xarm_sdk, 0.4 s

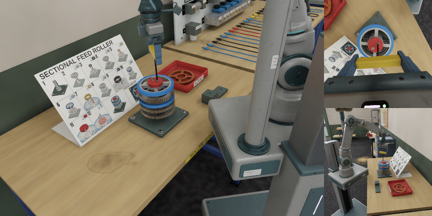R 254 392 285, 0 0 -100, -99 -17 0, 89. Base. Camera -597 430 682, 80 -4 -59, -11 -99 -7
arm.set_servo_cartesian([254.4, 392.1, 285.2, 179.8, 0.0, -80.2])
arm.set_gripper_position(688)
base.move(0.0, 0.0, 0.0)

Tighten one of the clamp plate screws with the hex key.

arm.set_servo_cartesian([253.6, 391.5, 291.0, 179.8, 0.0, -39.6])
arm.set_gripper_position(612)
